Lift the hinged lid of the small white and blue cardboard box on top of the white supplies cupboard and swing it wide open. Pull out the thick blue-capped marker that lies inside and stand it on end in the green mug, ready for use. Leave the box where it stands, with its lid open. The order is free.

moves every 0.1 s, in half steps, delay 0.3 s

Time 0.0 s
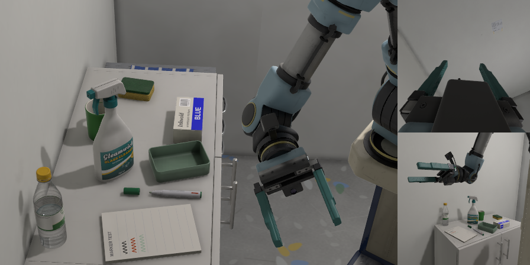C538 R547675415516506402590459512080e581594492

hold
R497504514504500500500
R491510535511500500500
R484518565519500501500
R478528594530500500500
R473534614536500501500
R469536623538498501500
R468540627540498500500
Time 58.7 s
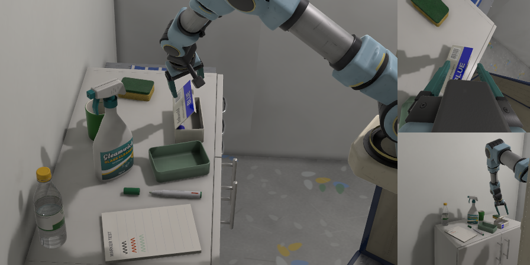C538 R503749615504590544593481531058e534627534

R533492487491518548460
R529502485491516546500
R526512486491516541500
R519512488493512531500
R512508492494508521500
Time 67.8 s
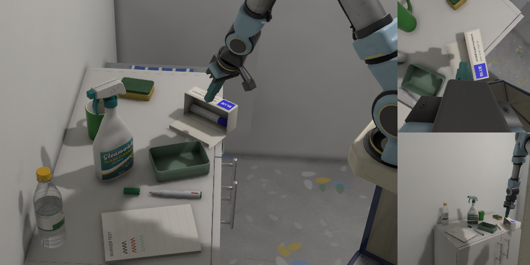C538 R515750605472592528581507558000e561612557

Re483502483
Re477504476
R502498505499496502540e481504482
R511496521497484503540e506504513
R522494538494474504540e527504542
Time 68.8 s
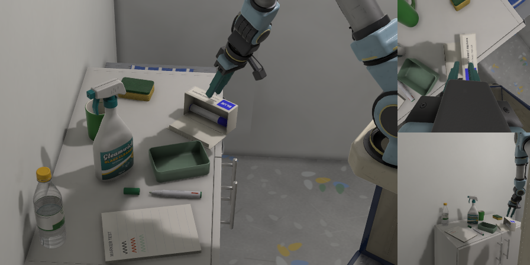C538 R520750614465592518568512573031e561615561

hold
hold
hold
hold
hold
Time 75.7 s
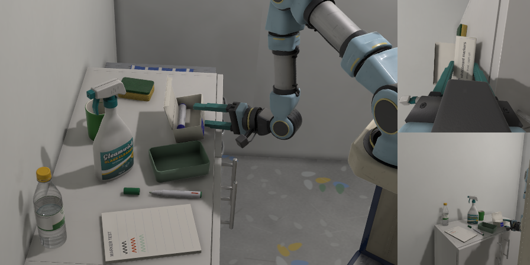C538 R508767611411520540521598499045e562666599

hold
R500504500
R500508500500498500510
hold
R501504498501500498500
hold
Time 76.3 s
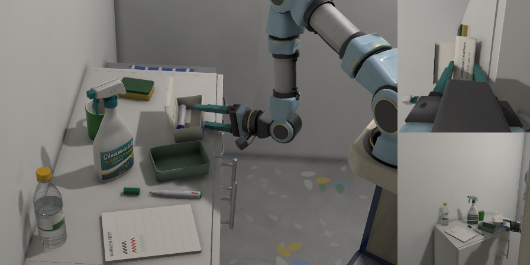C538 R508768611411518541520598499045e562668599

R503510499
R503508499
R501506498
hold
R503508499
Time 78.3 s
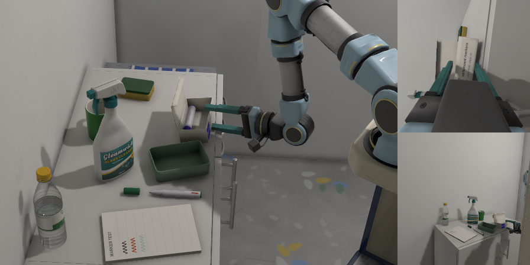C538 R516767609410517541519598500054e560668598

R489498500499500485500
R482500502499500478500
R479500505500500472500
R478502502499500470500
R480504501497502467500
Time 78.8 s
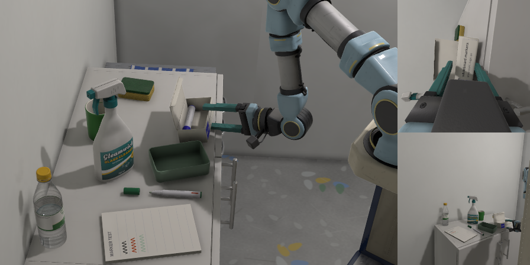C538 R514767609413528540531595499055e557660594

R482504502497502467500
R485502501498500471500
R489500502499500478500
R496500500500500483500
R507502498500500487500
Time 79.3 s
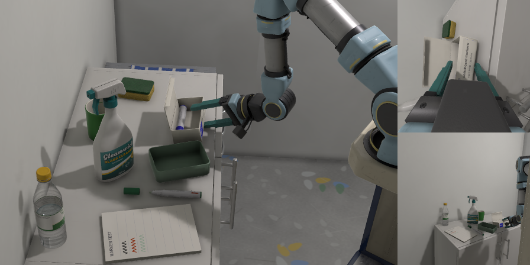C538 R508768610425553540557582498055e551645582

R517500500500500487500
R522498499499500485500
R520494499499500485500
R511484498499500480500
R506474496498500476500
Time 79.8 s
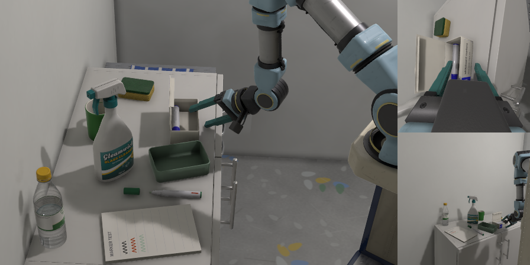C538 R510768610433563540568573498055e550639576

R504472495499500478500
R503480499499500485500
R501490498
hold
hold
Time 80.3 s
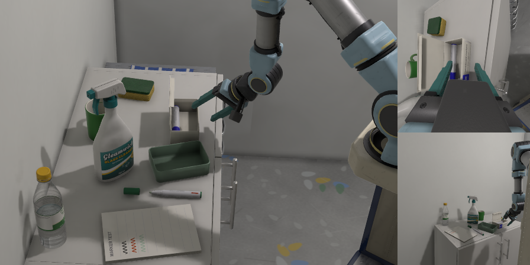C538 R512763609446574539580560497055e551628567

hold
R490484498502500494500
R480468497502500490471
R472466496502498484500
R469476497501496479500
R469494493502496477500
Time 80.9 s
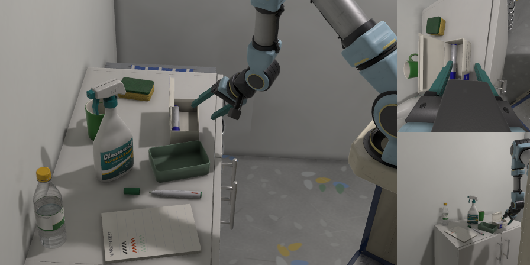C538 R511760609448576539582557498055e551624562

R472510494504496478500
R476518495503498482500
R482518497500500487500
R490512498500500494500
hold
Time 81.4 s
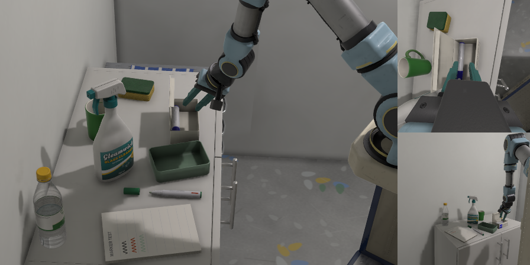C538 R503758607462584540591541502026e544623551

R500500500
hold
R502500501501500498500
R504510500501500496500
R507522498500500496500
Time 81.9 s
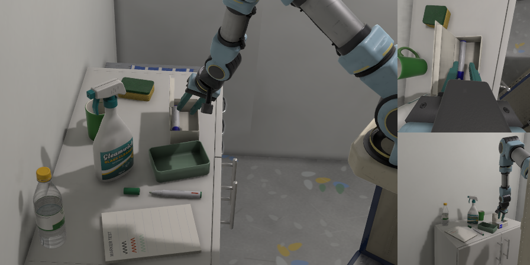C538 R500761607466585540593536502026e541625549

R509522499500500496500
R511516500501500498509
R504508500
R500500500500500500513
R496494500
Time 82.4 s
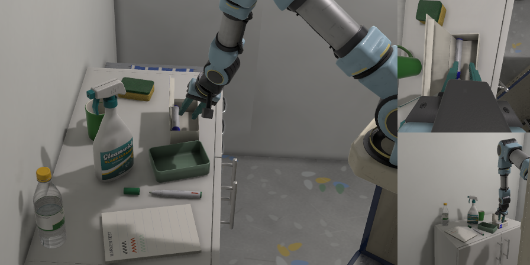C538 R502766607469586540594533502035e538628549

R496494500500500500509
R496494500
R496494500500500500511
R496494500
R496496499500500500509
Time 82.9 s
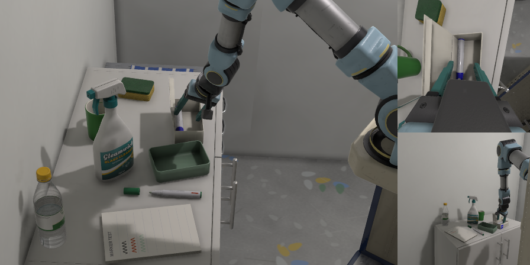C538 R501765607469586540594533502054e538628549

R496496499
R496496499
hold
hold
R502498501500500500460
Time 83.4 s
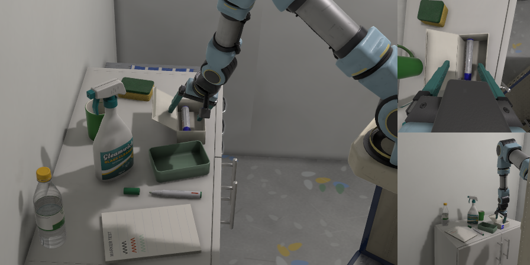C538 R500764607469586540594533502070e538628548

R502498501500500500460
R502498501500500500460
R500498500500500500460
R500498500500500500460
R500500500500500500460
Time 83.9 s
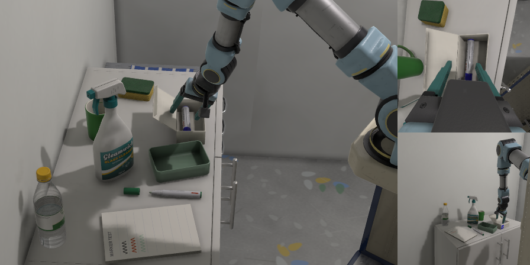C538 R500764607469586540594533502050e538628548

hold
R503498499
hold
hold
hold
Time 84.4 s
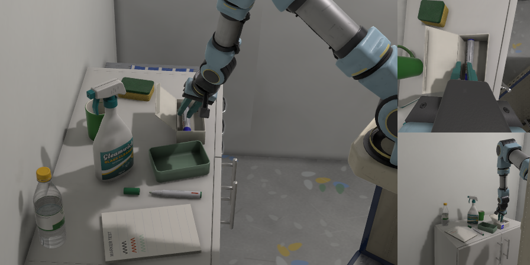C538 R500764607469586540594533502005e538628548

R500498500
R500496500
R500494500
hold
hold
R502498501
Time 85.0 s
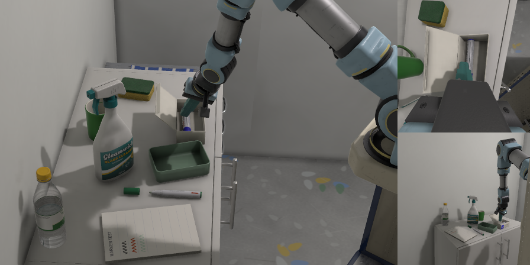C538 R500763607469586540594533502000e539627548

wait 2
R503500497502500494533
R505502498504500489500
R506504496508500484500
R508504495510500478500
R507504492509500476500
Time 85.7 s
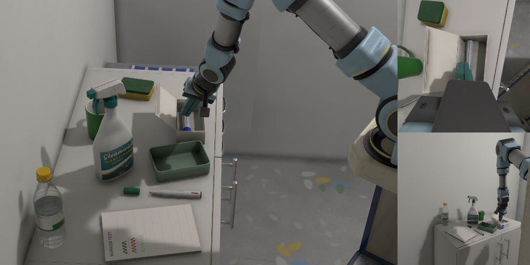C538 R500764607473587541596529503009e537628545

R508504495509500476500
R508502496509500482500
R506500496507502488500
R504502500503502493500
hold
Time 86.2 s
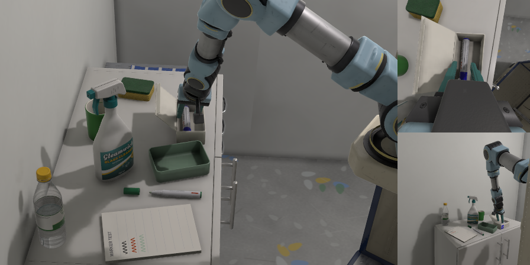C538 R502765605491587549600508504033e527635528

hold
hold
R506514496
R508528495
R509542493
R504548495
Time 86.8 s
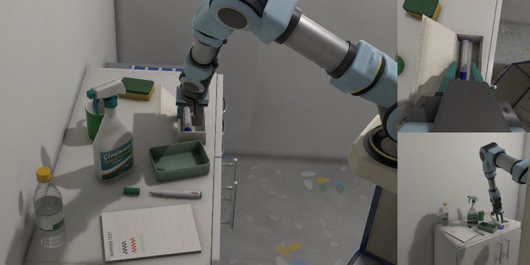C538 R502765605492586550600506504033e526637525

R500532500
R500524500
R503514499
R501510498500500500483
R499510497
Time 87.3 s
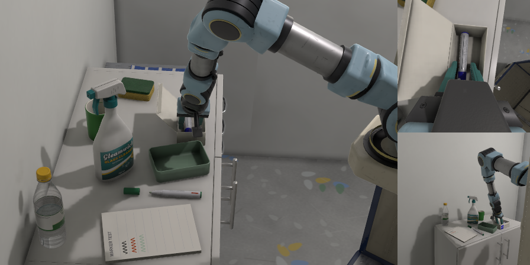C538 R503774605493586550600506504033e522644526

hold
R496510499
hold
R498510499497500501494
hold
